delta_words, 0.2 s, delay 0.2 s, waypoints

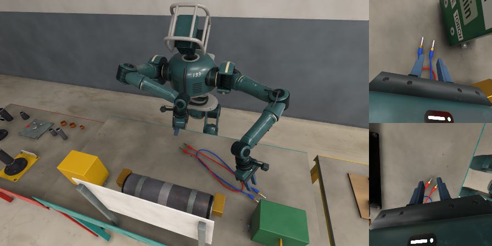R -101 756 682, -25 97 -2, -11 -1 99, 32. L 247 829 394, 30 90 -30, -71 0 -71, 32. Base. Camera 918, -5 71 70, 100 7 0

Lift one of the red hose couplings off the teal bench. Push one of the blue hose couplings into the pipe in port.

R right 25 down 31 cw 17 tipleft 3 L down 1 tipaway 0 B500500500
